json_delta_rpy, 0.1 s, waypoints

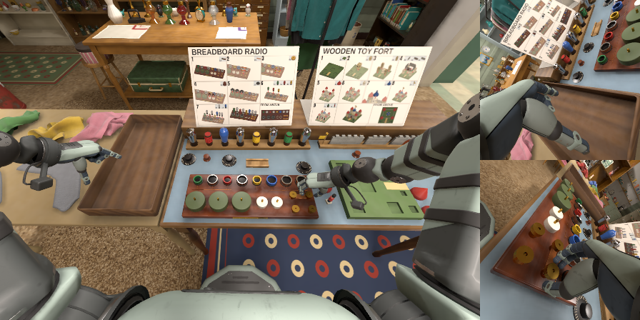R 415 -239 812, 1 0 -100, 28 96 0, 32, tips 12 17 104, 20 62 105, 5 62 105, -9 34 55. L 402 386 975, 0 0 -100, -86 50 0, 61, tips 12 11 103, 13 -89 104, 5 -36 62, -9 -34 55. Base. Camera 125 1 1397, 59 1 -80, 2 -100 0

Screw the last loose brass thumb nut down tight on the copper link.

{"right": {"position": {"x": -2.0, "y": 0.0, "z": 0.0}, "rotation": {"roll": -0.1, "pitch": 0.3, "yaw": 37.5}, "grip": 0.41, "thumb": {"thumb_x": -0.1, "thumb_y": 0.1, "thumb_z": 0.0}, "index": {"index_x": -0.1, "index_y": -0.6, "index_z": -0.1}, "middle": {"middle_x": 0.0, "middle_y": -0.5, "middle_z": -0.2}, "ring": {"ring_x": 0.0, "ring_y": -0.4, "ring_z": -0.7}}, "left": {"position": {"x": 0.4, "y": 0.8, "z": -0.3}, "rotation": {"roll": -0.3, "pitch": 0.0, "yaw": -0.5}, "thumb": {"thumb_x": 0.1, "thumb_y": 0.0, "thumb_z": 0.0}, "index": {"index_x": 0.0, "index_y": -0.9, "index_z": -0.2}, "middle": {"middle_x": 0.0, "middle_y": 0.0, "middle_z": 0.1}, "ring": {"ring_x": 0.0, "ring_y": 0.0, "ring_z": -0.3}}, "base": {"forward": 0.1, "left": -0.1, "turn_left": 0.0}}
